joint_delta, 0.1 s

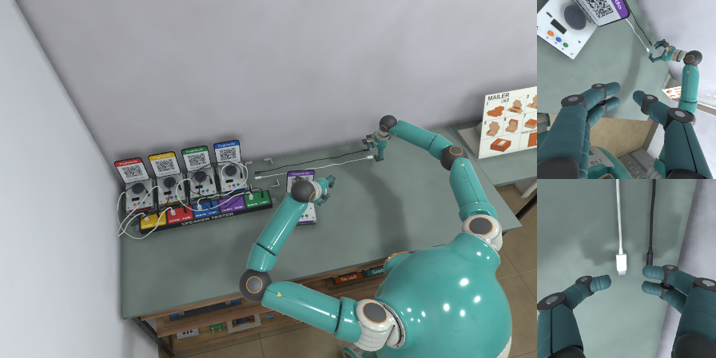R joints 89 62 -74 53 -92 71 -148, 653 -431 37, 16 -8 -98, 92 -34 18, 38, tips 0 -28 130, 12 27 131, -12 27 131. L joints 97 64 -49 110 -76 65 -9, 489 21 297, 18 -67 -72, 12 -71 69, 17, tips 0 18 145, 12 -17 146, -12 -17 146. Torso joints 435. Base. Camera -23 612 1388, 49 -33 -80, -57 -82 -1

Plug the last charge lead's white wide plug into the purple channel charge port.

R497494499495498495505499t500503500i500498500m500498500 L500500500500500500500501t500500500i500500500m500500500
